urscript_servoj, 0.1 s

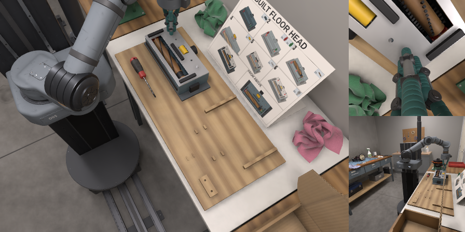R joints -30 -90 54 60 -23 79 98, -40 496 103, 1 0 -100, 0 -100 0, 9. Torso joints 791. Base. Camera 652 127 894, -39 22 -89, 49 87 0
servoj([-0.5231, -1.5652, 0.9409, 1.0398, -0.3961, 1.3779, 1.7041])
rq_move(236)
set_torso([0.791])
set_base([0.000, 0.000, 0.0000])

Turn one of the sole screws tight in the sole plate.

servoj([-0.4969, -1.5904, 0.9601, 0.9956, -0.4042, 1.4112, 2.2130])
rq_move(255)
set_base([0.000, 0.000, 0.0002])
